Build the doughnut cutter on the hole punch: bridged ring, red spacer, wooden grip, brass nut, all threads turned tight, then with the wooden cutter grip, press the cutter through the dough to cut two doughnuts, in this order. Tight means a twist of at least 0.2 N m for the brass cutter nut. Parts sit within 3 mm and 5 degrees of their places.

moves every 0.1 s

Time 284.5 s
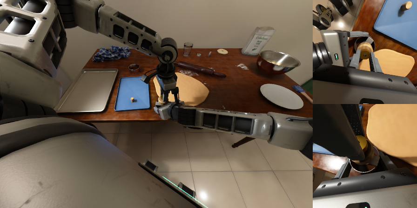C552 R507609334468565568591500542076e586549265 L508592333500600500476500597027e442509333 E530552

L499512500500522500500
L498512501500520500500
L498512500500514501500
L498512500500509501500
L498512500500507501500
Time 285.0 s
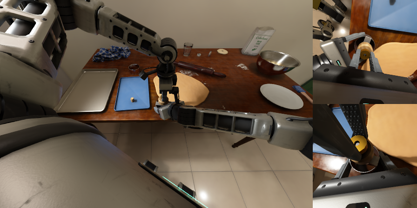C552 R508609334468565568591500542076e586549265 L509592333501600501502499600027e441510333 E530552

L498512500500507501500e504502501
L498512500500507501500e504502501
L498512500500507501500e503502501
L498512500500507501500e503505502
L498512500500507501500e503505502
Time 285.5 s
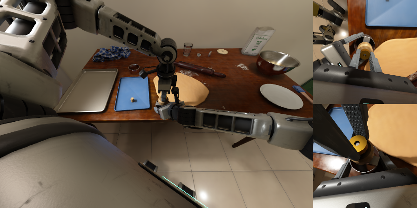C552 R508609334468566568591500542076e586549265 L509592333501600501513499599027e442509333 E530552

L498512500500507501500
L498512500500507501500
L498512500500507501500
L498512500500510501500
L498512500500515501500
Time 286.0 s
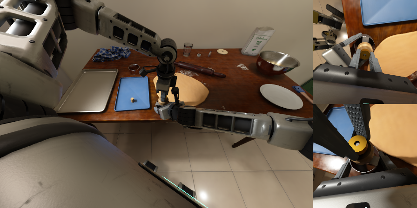C552 R508609334468566568591500542076e586549265 L509592333501600500527499596027e442510333 E530552

L498512500500515501500
L498512500500511501500
L498512500500509501500
L498512500500508501500
L498512500500507501500
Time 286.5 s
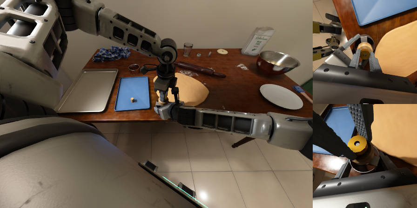C552 R508609334468566568591500542076e586549265 L509592333501600500543499590027e441510333 E530552

L498512500500507501500
L498512501500510501500
L498512501500515501500
L498512500500518501500
L498512500500519501500
